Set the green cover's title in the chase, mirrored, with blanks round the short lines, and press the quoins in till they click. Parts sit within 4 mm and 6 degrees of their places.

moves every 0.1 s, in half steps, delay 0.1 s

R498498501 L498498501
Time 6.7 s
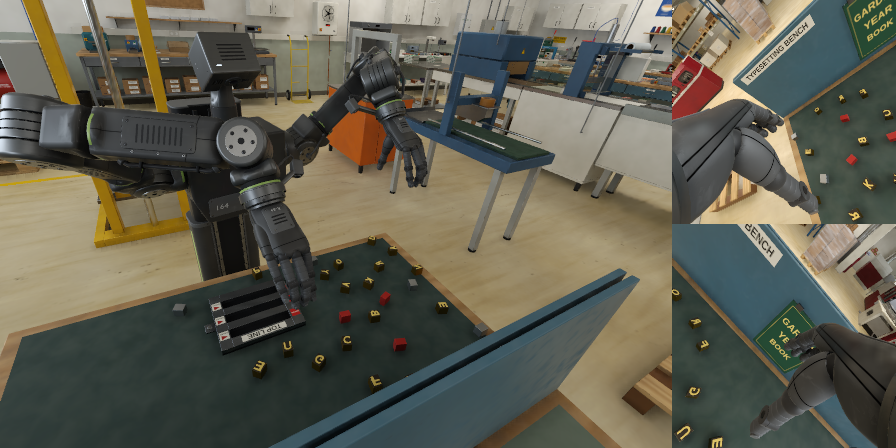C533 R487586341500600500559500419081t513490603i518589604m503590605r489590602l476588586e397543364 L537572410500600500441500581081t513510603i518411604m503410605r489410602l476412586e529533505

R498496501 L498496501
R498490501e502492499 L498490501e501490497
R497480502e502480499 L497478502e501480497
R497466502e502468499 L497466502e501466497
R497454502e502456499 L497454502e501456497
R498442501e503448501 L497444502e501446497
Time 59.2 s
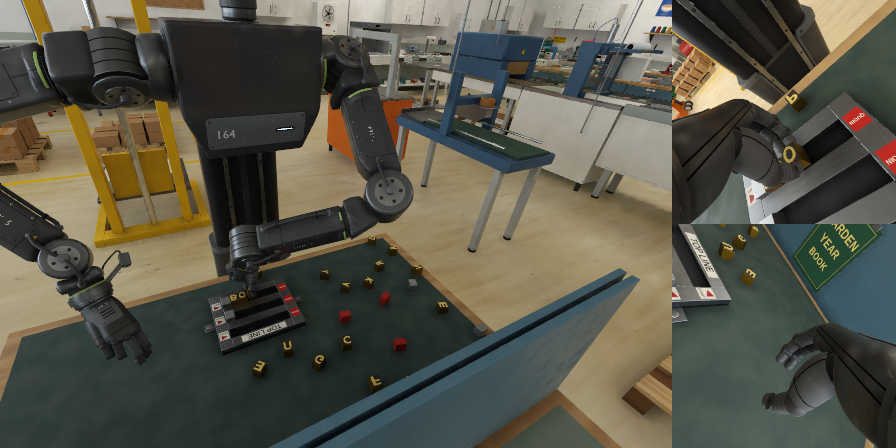C533 R412638345500600500581500441037t512514604i520564605m505565605r492534555l482533550e343540366 L455646394503600491548491413019t513478605i521447606m505446605r492464547l482465543e530577393

L501510494518500510500
L500508496
L495506496t500484495
hold
hold
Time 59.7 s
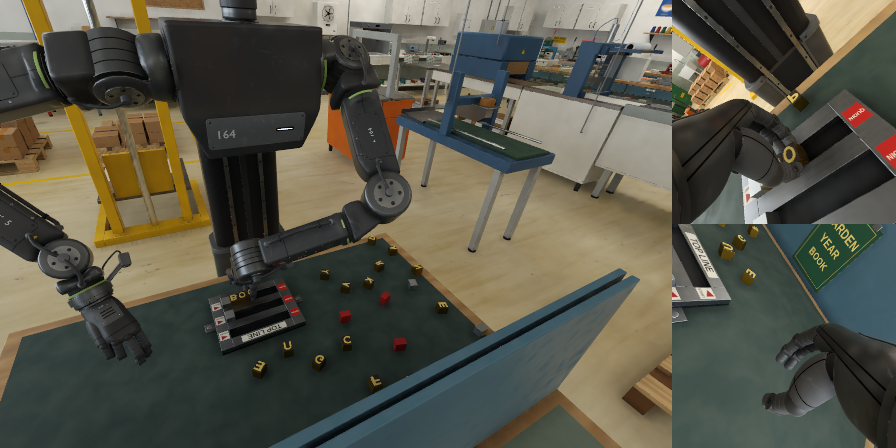C533 R412638345500600500581500441037t512514604i520564605m505565605r492534555l482533550e343540366 L454648393499600500548501412019t513478605i521447606m505446605r492464547l482465543e529579393

hold
hold
R502500503 Lt500492499i499505499m500503499
R503500505 L501502502t500500501i500501500m500501500
R507500507500498500500 Lt500501500i500499500m500499500
R508498509 L501496502t500501500i500498500m500498500
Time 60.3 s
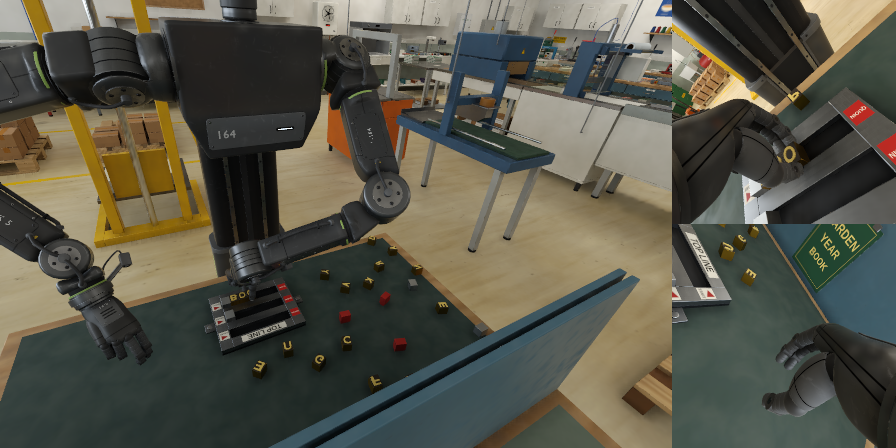C533 R412639345500600500581500441037t512514604i520564605m505565605r492534555l482533550e343540366 L454648393499600500548501412021t513480605i521446606m505446606r492464547l482465543e529579393

R512498511 L501476502t500501499i500497500m500497500
R513500513500498500500 L504454502500498500500t500502500i500497500m500497500
R518500517 L517444504500488500500t500507499i500490499m500492500r500501503l500500501
R523500521500496500500 L535448506500472500500t500506500i499491499l501502503e563476510
R530500526500496500500 L558466509500452500500t500504500r500502506l500502504
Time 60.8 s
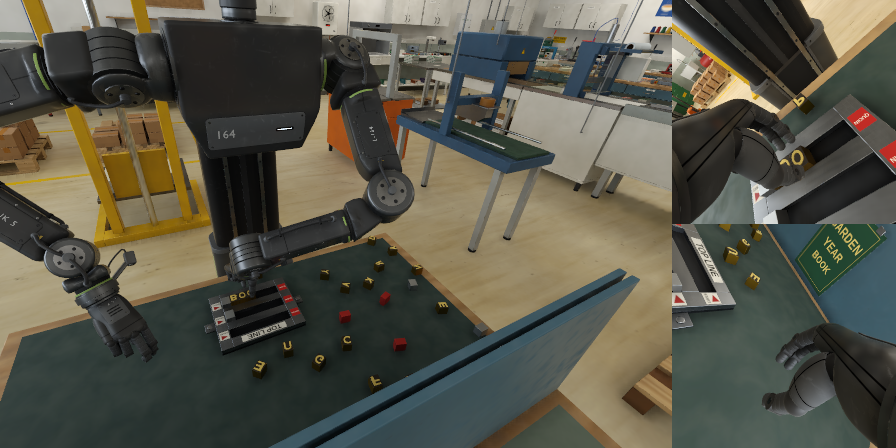C533 R415639347500600500582500442037t512514604i520564605m505565605r492534555l482533550e343542367 L455642393499600500551501414032t513484605i521439606m505439606r492465548l482465544e534576393

R538500533500494500500 L577482510500436500500i499498500r500500504l500501502
R549502540500492500500 L590492512502426499500r500500502l500500501
R560502550500490500500 L596496513500422500500t500499500r500500502l500500501
R578504567500488500500 L596498513500420500500
R596504581500486500500 L596500513500420500500
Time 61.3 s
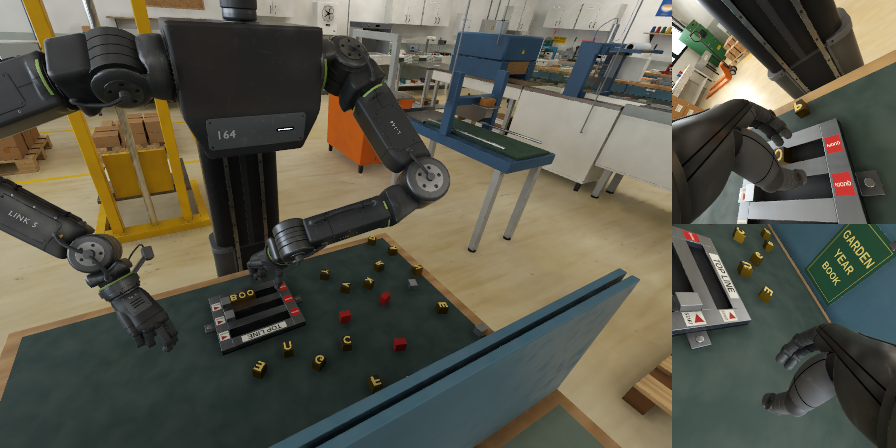C533 R423639354500600500584500446037t512514604i520564605m505565605r492534555l482533550e344552371 L471638395499600500583501444038t513486605i520435606m505436605r492466553l482467547e556573410

R611502593500484500500 L595500511500420500500r500500502l500500501
R619500598500482500500e554614544 L597500512500420500500l501500501
R621498601500480500500e565614546 L597500512500420500500l501500501
R621498601500480500500e575610547 L597500512502420499500l500500501
R620498599500480500500 L597500512502420499500l500500502
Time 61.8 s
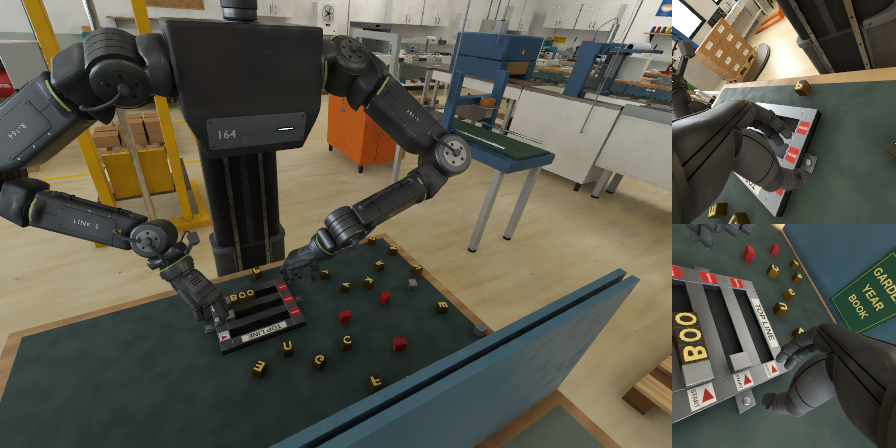C533 R445640372500600500590500456037t512514604i520564605m505565605r492534555l482533550e355574381 L490638396499600500600501497038t513486605i520435606m505436605r492466555l482467548e570566434

R620496599500482500500 L595498511500420500500
R618496600502482499500 L595500511499420498500
R618496600502482499500 L595498511499422498500
R618498600501482497500 L587500511499428498500
R620498599501482497500 L576500508500438500500
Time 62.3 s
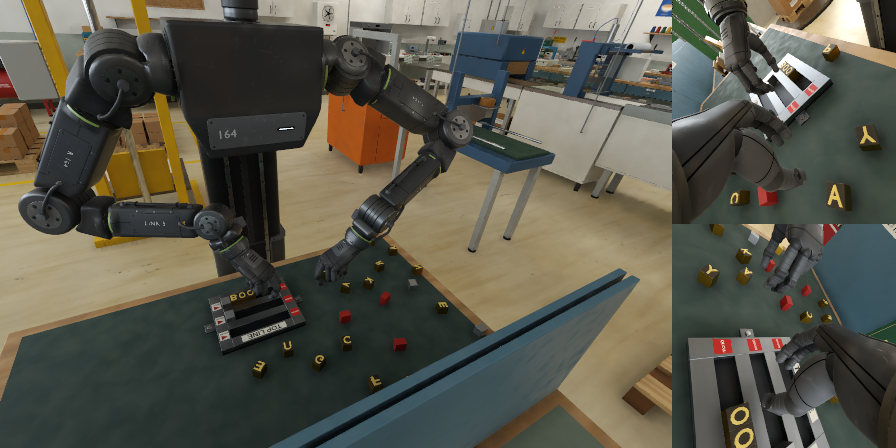C533 R469640391499600500595501468037t512514604i520564605m505565605r492534555l482533550e374592392 L509638398500600500587500549038t513486605i520435606m505436605r492466555l482467550e575557455

R619496598499482498500e619552550 L558500506500452500500
R616498597500482500500 L541498505500464500500
R606508589500482500500 L524498504500478500500
R594518578502484499500
R572524561502488499500 L503500501
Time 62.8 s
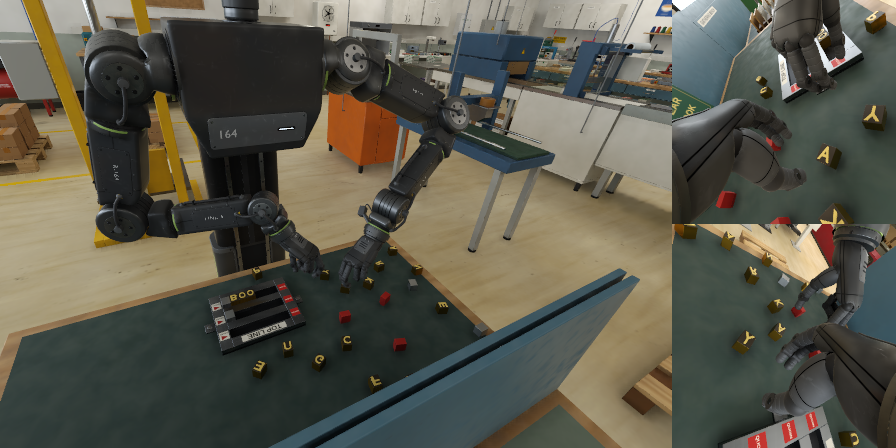C533 R492641410499600499598501479037t512514604i520564605m505565605r492534555l482533550e397600402 L519638399499600500569500572038t513486605i520435606m505436605r492466555l482467550e575553463

R551524543502492499500
R529518527
hold
hold
hold
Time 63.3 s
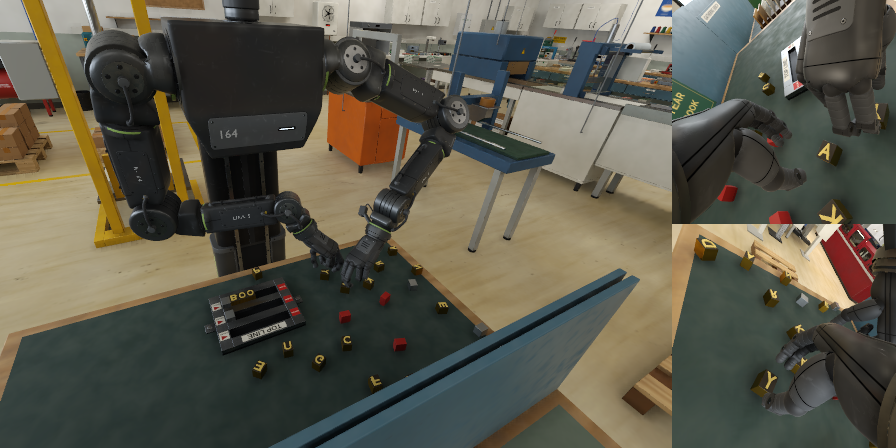C533 R501645417499600500599501484037t512514604i520564605m505565605r492534555l482533550e404601405 L520638399500600500569500573038t513486605i520435606m505436605r492466555l482467550e575553463

R498500501
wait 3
R496500498 L497498499
L494498499
hold
L494500499
hold
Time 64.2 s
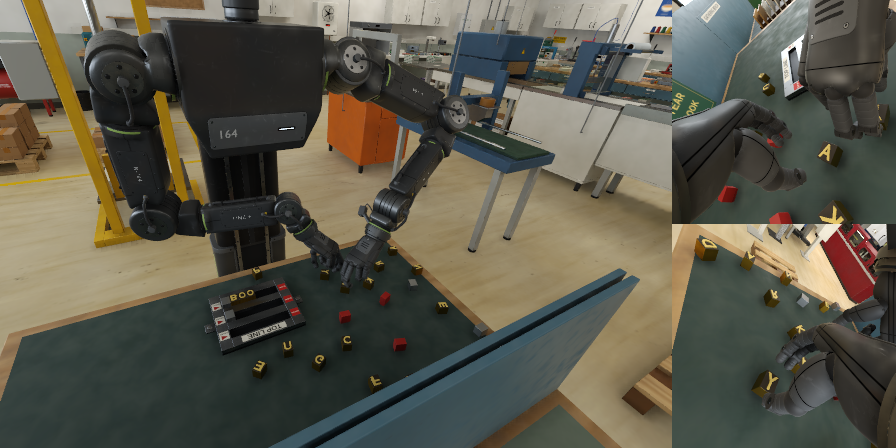C533 R501645417500600500599500484037t512514604i520564605m505565605r492534555l482533550e404601405 L519638399499600500569500573038t513486605i520435606m505436605r492466555l482467550e575554463

hold
hold
R496512500500496500500t500503500i500497500m500497500
R497524502499494498500t500505500i500495500m500495500
R497530502t500505500m500495500
R497526502t500505500i500495500m500495500
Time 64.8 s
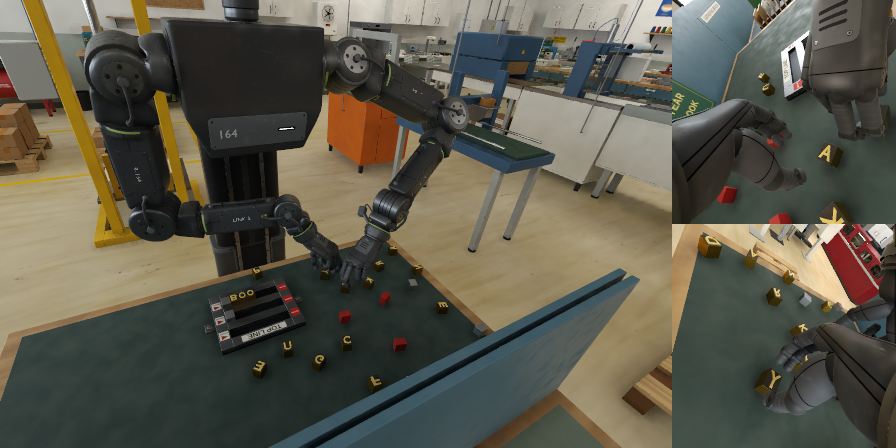C533 R501648417500600500599500486030t512518605i520560605m505560605r492534555l482533550e404601404 L519638399500600500569500573038t513486605i520435606m505436605r492466555l482467550e575554463

R496516500500498500500t500504500i500495500m500495500
R497508499t500504500i500495500m500495500
Rt500504500i500495500m500495500
Rt500500499i500499500m500497500
Rt501506498i499498499m500498499
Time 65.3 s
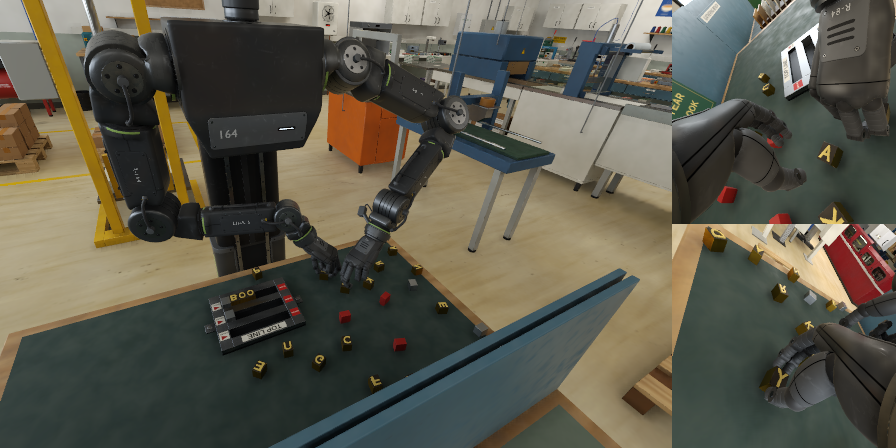C533 R501650417500600500599500487021t512521605i520555606m505555606r492534555l482533550e404601404 L519638399500600500569500573038t513486605i520435606m505436605r492466555l482467550e575554463

Rt501512497i499496499m500496498r500500498l500500498
Rt501517496i499494498m500495497l501500498
R498496501t501515496r500500497
R498478501t501515496i499493498m499493497l501501498
R493456497500502500500t501514496i499492498r500500498
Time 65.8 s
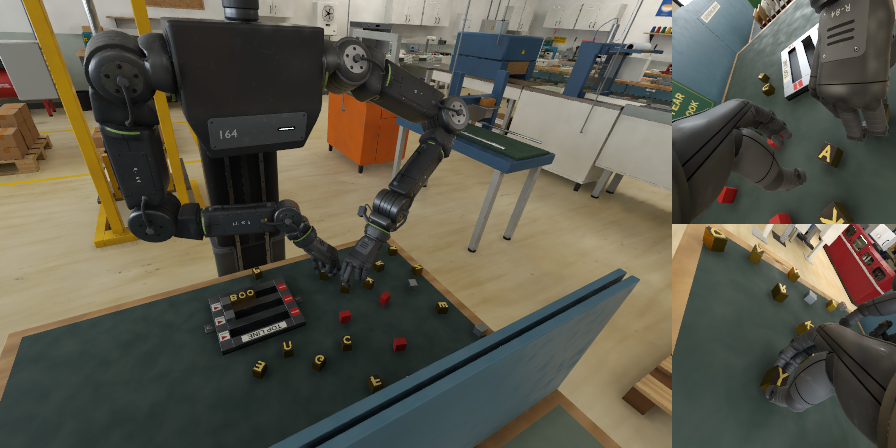C533 R501649417500600500599500487019t513523604i520555605m505555605r492534553l483533548e404601404 L519638399500600500569500573038t513486605i520435606m505436605r492466555l482467550e575554463

R475434483501514502500r500500498l500500498
R449424461502528503500m500493498r500500498l500500498
R417438437502546506500e430484516
R392462415502562506500r500500498l500500498e411478516
R373484401503572508500
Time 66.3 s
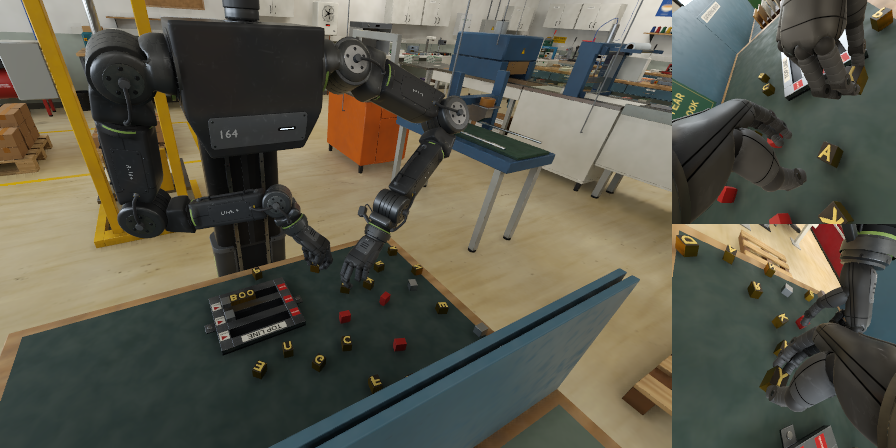C533 R490637409498600502594503467019t513523604i520555605m505555605r492534550l482533545e394599406 L519638399499600500569500573038t513486605i520435606m505436605r492466555l482467550e575554463

R366494393504576510500
R365498391504578510500r499501498l500501499e407454544
R365500391504576510500e416450546
R373508401503572508500e428454536
R386516414503562508500
